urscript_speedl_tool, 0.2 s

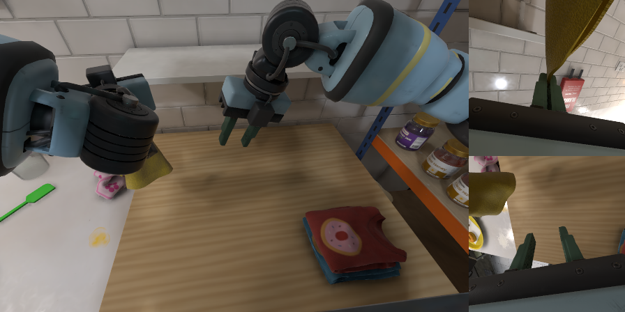R 1 271 323, -35 94 6, 91 32 28, 40. L -232 167 364, -49 10 87, -87 0 -49, 3. Base. Head -6 45. Camera 1392, 0 70 71, 100 0 0

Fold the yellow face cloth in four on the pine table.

speedl(in_tool([0.000, 0.000, 0.000, 0.00, 0.00, 0.00]), a=5) # right
rq_move(162) # right
speedl(in_tool([-0.002, 0.003, 0.004, 0.09, -0.18, 0.06]), a=5) # left
rq_move(255) # left
set_base([0.000, 0.000, 0.00])
set_head([0.00, 0.00])
